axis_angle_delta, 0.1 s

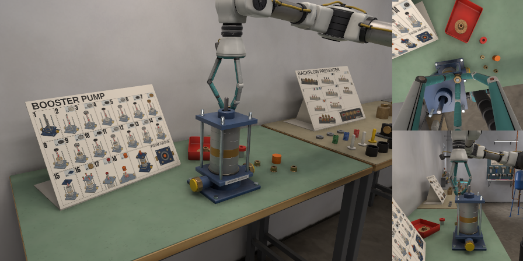R 531 158 232, -1 0 -100, -70 -71 0, 20, tips 0 -16 200, 14 9 199, -14 9 199. Camera -149 811 458, 75 -58 -31, -61 -79 1

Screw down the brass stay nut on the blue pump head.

position: 0.0 0.0 0.0; rotation: 0.01 0.00 1.00 8.4; gripper: 1.3; thumb: 0.0 0.4 0.0; index: -0.4 -0.2 0.0; middle: 0.3 -0.2 -0.1
